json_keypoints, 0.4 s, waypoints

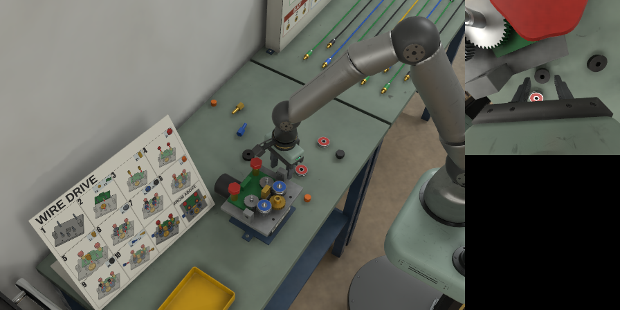R 473 162 40, 0 0 -100, 96 -27 0, 49. Base. Camera 43 991 1249, 37 -51 -78, -82 -58 -1
{"arm": {"points": [472.8, 161.9, 160.4, 439.6, 171.5, 40.4, 506.2, 153.1, 40.4]}, "base": [0.0, 0.0, 0.000]}

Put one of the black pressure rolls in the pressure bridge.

{"arm": {"points": [471.7, 162.0, 135.2, 438.4, 171.5, 15.2, 505.0, 153.1, 15.2]}, "base": [0.0, 0.2, 0.000]}
